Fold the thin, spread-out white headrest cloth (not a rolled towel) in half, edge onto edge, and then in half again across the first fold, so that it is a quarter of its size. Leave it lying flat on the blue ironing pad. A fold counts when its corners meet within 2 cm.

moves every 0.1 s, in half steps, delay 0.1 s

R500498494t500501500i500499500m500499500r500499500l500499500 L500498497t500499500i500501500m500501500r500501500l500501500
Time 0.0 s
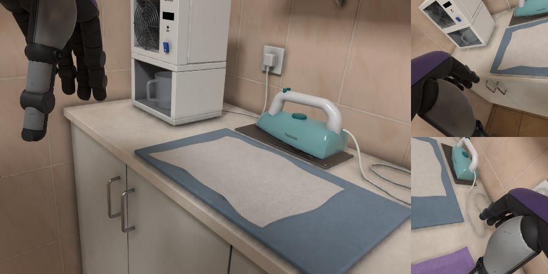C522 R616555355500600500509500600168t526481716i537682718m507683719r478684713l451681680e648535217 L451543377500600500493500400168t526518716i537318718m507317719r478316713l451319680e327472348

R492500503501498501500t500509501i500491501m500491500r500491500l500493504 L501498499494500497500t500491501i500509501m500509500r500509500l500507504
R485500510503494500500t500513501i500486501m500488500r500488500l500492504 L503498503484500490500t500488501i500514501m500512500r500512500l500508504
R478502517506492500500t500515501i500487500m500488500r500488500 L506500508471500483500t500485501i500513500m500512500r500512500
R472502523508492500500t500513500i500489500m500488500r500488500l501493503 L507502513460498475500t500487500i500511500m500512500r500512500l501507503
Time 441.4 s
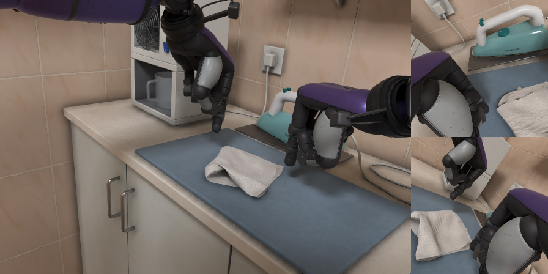C522 R552577414482591537481460590000t537577641i531582717m511576630r483570616l461568605e638480261 L512573449508599486457490410000t536423640i530418718m511424630r482430616l461432605e401500343

R475532498
R489518497
R497506497
hold
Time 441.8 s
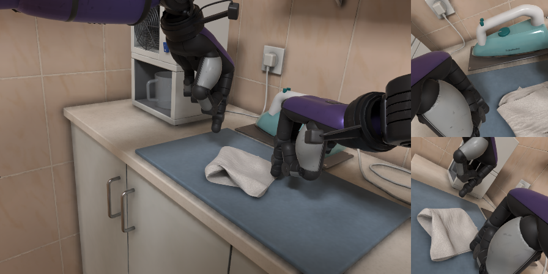C522 R547584415482591536481460590000t537577641i531582717m511576630r483570616l461568605e637485266 L512573449508599486457490410000t536423640i530418718m511424630r482430616l461432605e401500343

hold
hold
hold
R500498497
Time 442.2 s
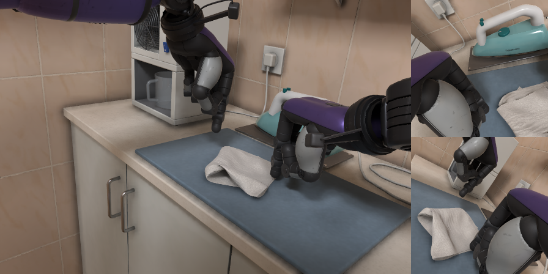C522 R547585415482591537481460589000t537577641i531582717m511576630r483570616l461568605e638486266 L512573449508599486457490410000t536423640i530418718m511424630r482430616l461432605e401500343

R500502497
hold
R500502497
R500502497
R500504497
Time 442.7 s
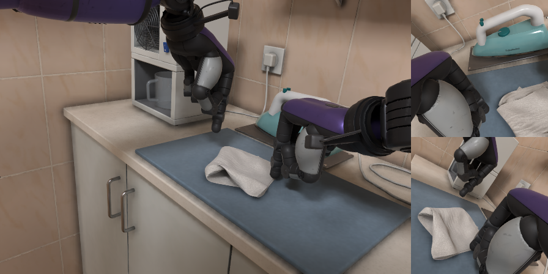C522 R547585415482591537481460589000t537577641i531582717m511576630r483570616l461568605e638487266 L512573449508599486457490410000t536423640i530418718m511424630r482430616l461432605e401500343

R500504497
Ri499502501
Ri499503501
hold
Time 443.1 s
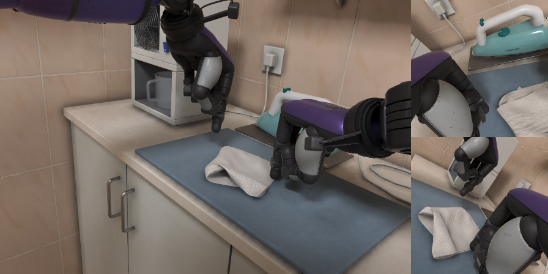C522 R547586415482591537481460589000t537577641i530583718m511576630r483570616l461568605e638487266 L512573449508599486457490410000t536423640i530418718m511424630r482430616l461432605e401500343

hold
R499504499
R494502503
R490502504
R487502504
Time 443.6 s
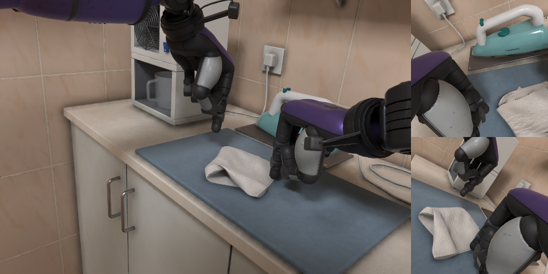C522 R546586415481591537481460589000t537577641i530583718m511576630r483570616l461568605e638487266 L512573449508599486457490410000t536423640i530418718m511424630r482430616l461432605e401500343

R489502503i499503501
R489502503
R489502503
R489502503
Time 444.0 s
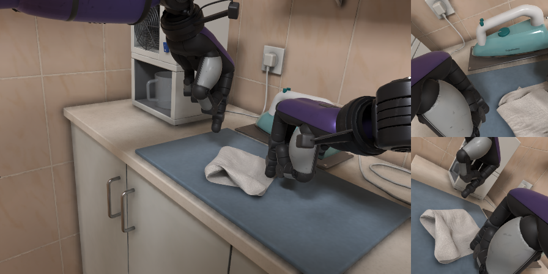C522 R544586416482591537481460590000t537577641i530584718m511576630r483570616l461568605e637487269 L512573449508599486457490410000t536423640i530418718m511424630r482430616l461432605e401500343

R489502503
R487502504i500501500
R490502502
hold
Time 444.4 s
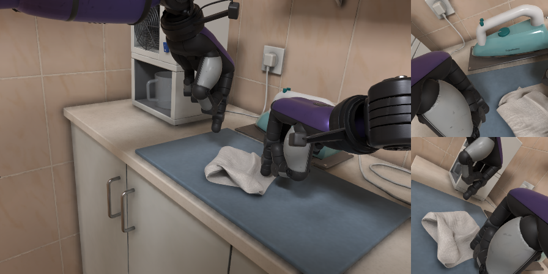C522 R542586417482591537481460590000t537577641i530585718m511576630r483570616l461568605e636487271 L512573449508599486457490410000t536423640i530418718m511424630r482430616l461432605e401500343

Ri500499500
Ri500498499
Ri500498500
hold
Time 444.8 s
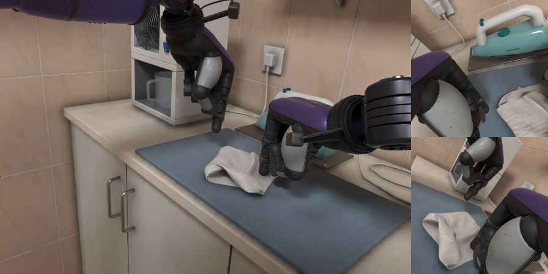C522 R541586417482591537481460589000t537577641i530585718m511576630r483570616l461568605e635487271 L512573449508599486457490410000t536423640i530418718m511424630r482430616l461432605e401500343

Ri500496499
R504502496
R510502493i500498499
R513502490i500498499
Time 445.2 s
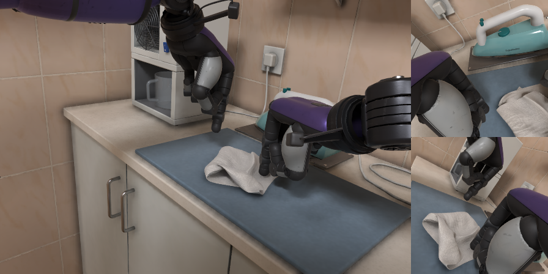C522 R541586417481591537481460589000t537577641i530584718m511576630r483570616l461568605e636487271 L512573449508599486457490410000t536423640i530418718m511424630r482430616l461432605e401500343

R513500490
R513502490i500502500
R513502490
R513502490i499503501
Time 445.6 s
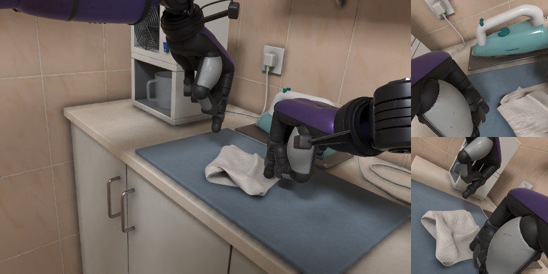C522 R544586416481591537481459589000t537577641i531581717m511576630r483570616l461568605e637487268 L512573449508599485457490410000t536423640i530418718m511424630r482430616l461432605e401500343

R515502490
R515502490i499504501
R514502491
R508502494i499503501
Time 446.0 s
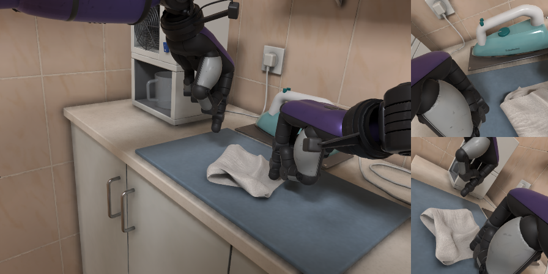C522 R546586414481591537481459589000t537577641i530583717m511576630r483570616l461568605e638488265 L512573449508599485457490410000t536423640i530418718m511424630r482430616l461432605e401500343

Ri499504501
hold
hold
R507480501500500500500i499504501
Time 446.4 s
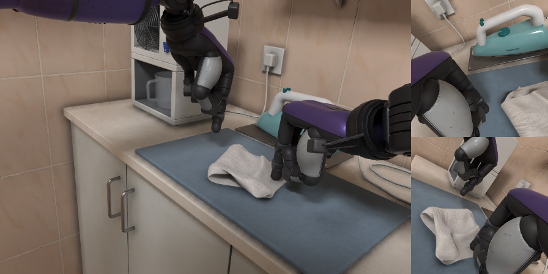C522 R547586414481591537481459589000t537577641i530583718m511576630r483570616l461568605e639488265 L512573449508599486457490410000t536423640i530418718m511424630r482430616l461432605e401500343

R514464508i499505502
R522468538i499504501
R522482563i500501500
R511498558
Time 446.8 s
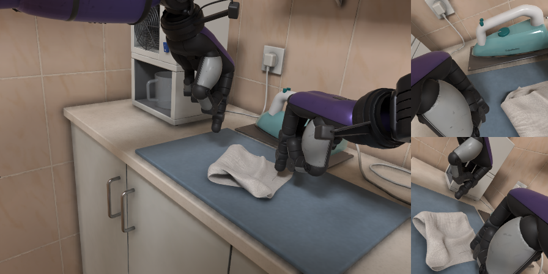C522 R550581417481591538481459589000t537577641i530586718m511576630r483570616l461568605e638484265 L512572449508599486457490410000t536423640i530418718m511424630r482430616l461432605e401500343

R498502534i500498500
R496498510i500498500
hold
R500496497i500499500
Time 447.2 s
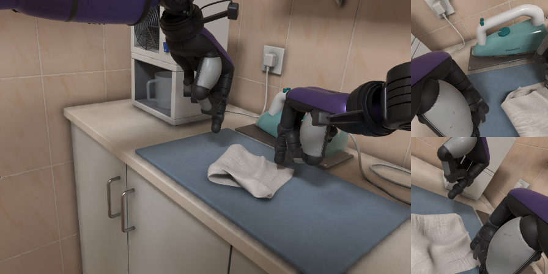C522 R551582426481591536480461590000t537577641i530584718m511576630r483570616l461568605e633480273 L512573449508599486457490410000t536423640i530418718m511424630r482430616l461432605e401500343

R499500499i500501500
R497502500
R493510507503500500500
R487520513i500500501e482532547
